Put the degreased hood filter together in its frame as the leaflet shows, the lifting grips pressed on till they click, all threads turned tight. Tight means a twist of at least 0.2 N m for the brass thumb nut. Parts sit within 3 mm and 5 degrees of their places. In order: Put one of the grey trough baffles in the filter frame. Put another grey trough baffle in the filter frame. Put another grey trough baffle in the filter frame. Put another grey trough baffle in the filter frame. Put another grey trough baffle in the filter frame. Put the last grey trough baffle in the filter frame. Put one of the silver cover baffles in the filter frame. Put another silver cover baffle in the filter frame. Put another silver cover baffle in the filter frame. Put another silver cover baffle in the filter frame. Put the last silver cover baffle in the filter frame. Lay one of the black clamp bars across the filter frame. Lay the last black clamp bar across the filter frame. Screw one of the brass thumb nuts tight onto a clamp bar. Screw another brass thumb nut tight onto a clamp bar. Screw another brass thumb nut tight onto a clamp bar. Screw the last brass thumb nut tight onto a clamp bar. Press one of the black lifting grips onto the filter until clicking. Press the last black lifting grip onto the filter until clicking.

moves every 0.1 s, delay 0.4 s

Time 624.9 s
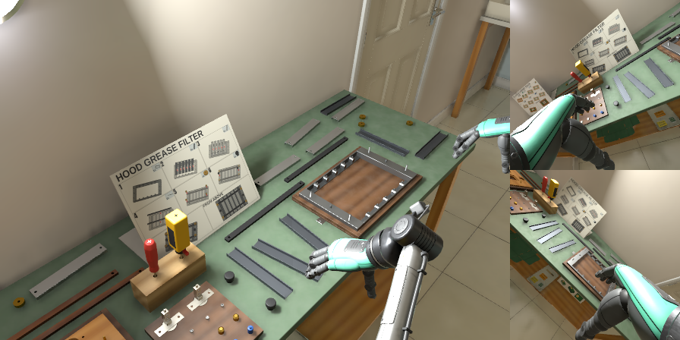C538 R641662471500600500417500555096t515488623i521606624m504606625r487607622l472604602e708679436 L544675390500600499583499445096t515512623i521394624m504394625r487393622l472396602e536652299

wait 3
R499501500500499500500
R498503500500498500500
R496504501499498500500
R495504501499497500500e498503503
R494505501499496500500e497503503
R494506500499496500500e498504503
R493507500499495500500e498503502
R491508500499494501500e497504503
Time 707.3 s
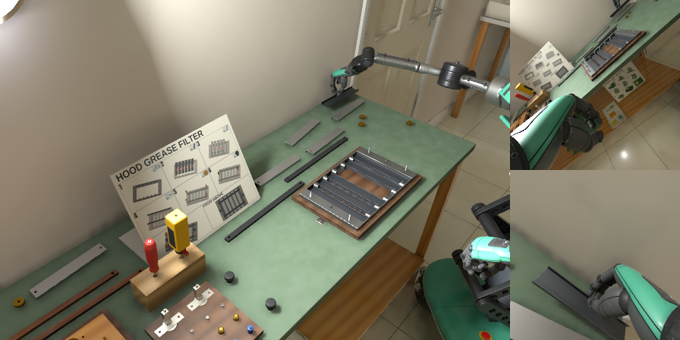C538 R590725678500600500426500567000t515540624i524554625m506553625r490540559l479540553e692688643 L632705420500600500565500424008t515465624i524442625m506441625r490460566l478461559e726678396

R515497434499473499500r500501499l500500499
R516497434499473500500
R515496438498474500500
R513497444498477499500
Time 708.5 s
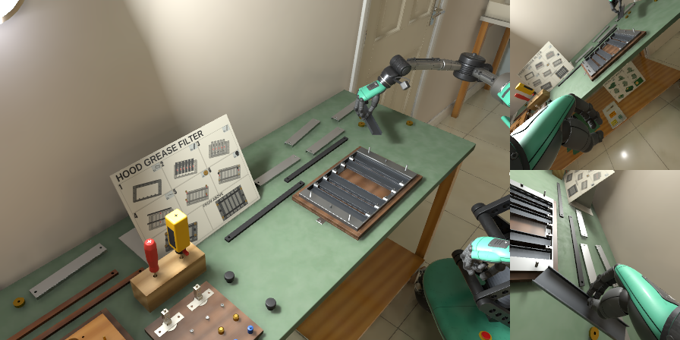C538 R606717615499600500401499485000t515540624i524554625m506553625r490542556l478542551e708683650 L632705420500600500565500424008t515465624i524442625m506441625r490460566l478461559e726678396

B515520484
R498500497 B523530475
Ri499496499m500497499r500501500 B530539468
B536546461
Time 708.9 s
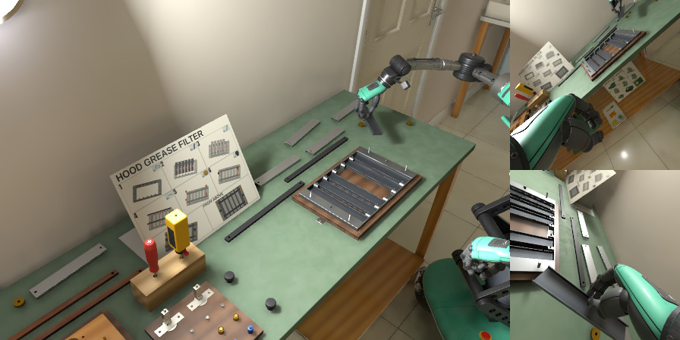C538 R606717615500600499401500484000t515540624i524554625m506553625r490542556l478542551e708683650 L632705421500600500565500424008t515465624i524442625m506441625r490460566l478461559e726678396

B540551457
B543552455
B543553455
B541551456
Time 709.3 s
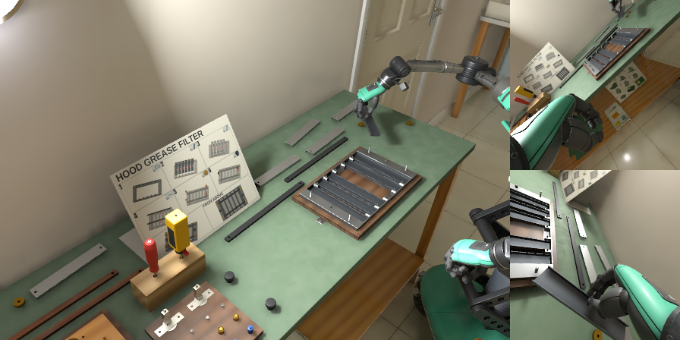C538 R604717612499600499400499491000t515540624i524554625m506553625r490542556l478542551e707683641 L618704417500600500560500420008t515465624i524442625m506441625r490460566l478461559e710678386

B537547460
B532540465
B525533472
B517523481
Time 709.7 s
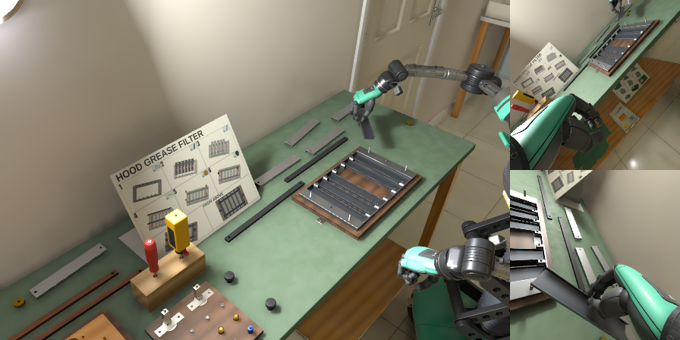C538 R599717608500600500400500503000t515540624i524553625m507553626r490543556l478542551e706683624 L589705412500600500550500413008t515465624i524442625m506441625r490460566l478461559e677678371

B509512491
hold
hold
hold
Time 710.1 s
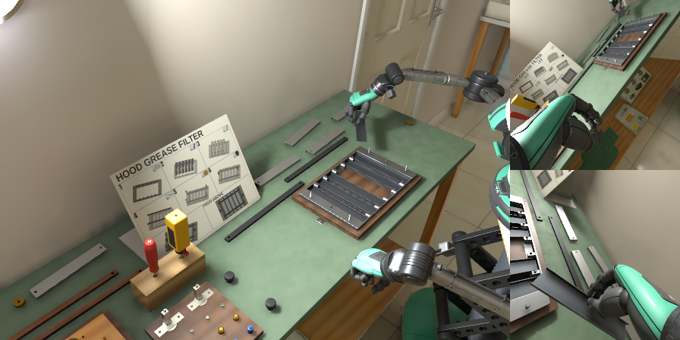C538 R595717605500600500401500513000t515540624i524553625m507553626r490543556l478542551e703683610 L565705411501600500541500409008t515465624i524442625m506441625r490460566l478461559e649678361

hold
hold
hold
hold
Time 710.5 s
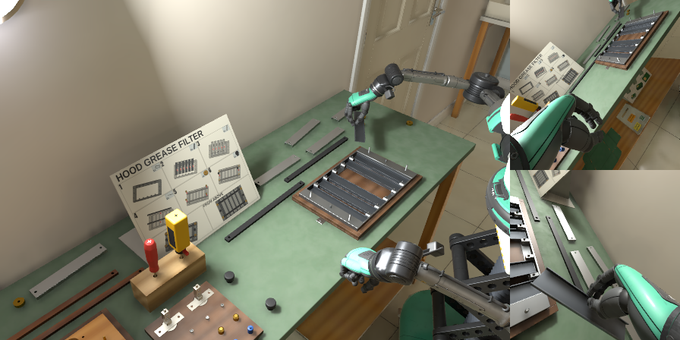C538 R595717605500600500401500515000t515540624i524553625m507553626r490543556l478542551e702683608 L562704412500600500539500408008t515465624i524442625m506441625r490460566l478461559e644678360

R501500495500498500500
R500500487500495500500
R498501474500489500500
R497501462500484499500
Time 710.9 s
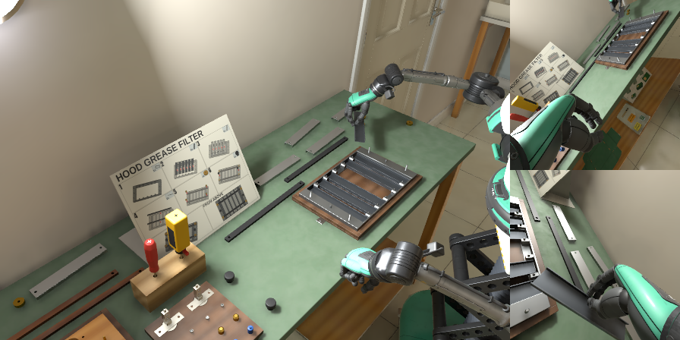C538 R594717604500600500401500515000t515540624i524553625m507553626r490543556l478542551e702683608 L561705411500600500539500408008t515465624i524442625m506441625r490460566l478461559e644678360

R497502451500480499500
R496502446500478499500
R496503443500477499500
R496502442500477499500
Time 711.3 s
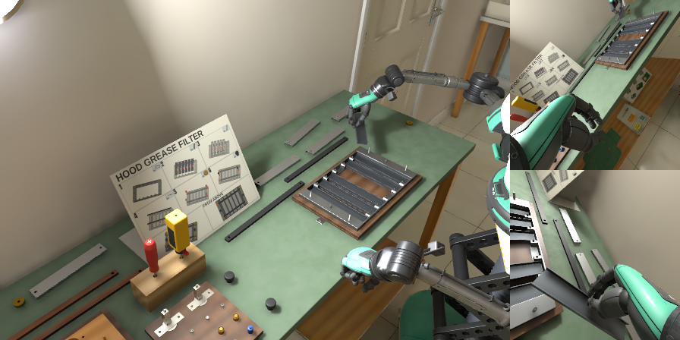C538 R594717600500600500400500507000t515540624i524553625m507553626r490543556l478542551e702684608 L562705411500600500539500408008t515465624i524442625m506441625r490460566l478461559e644678360

R497502442500476499500
R496502442500476499500e472508495
R496503442500476499500
R496504443500477499500
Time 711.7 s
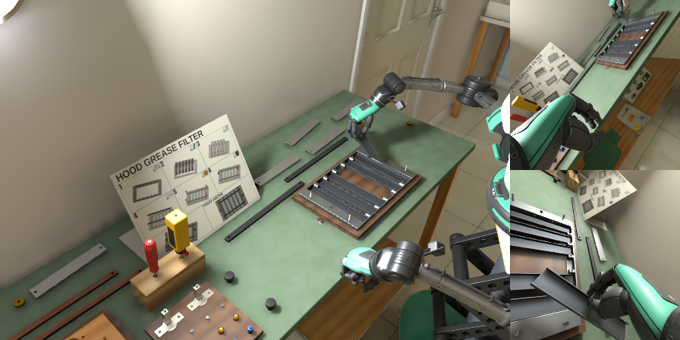C538 R593718579501600501403501478000t515540624i524553625m507553626r490543556l478542551e695687607 L562705411500600500539500408008t515465624i524442625m506441625r490460566l478461559e644678360

R497509450500480500500
R498514460500484500500
R500517476499490500500
R500515490
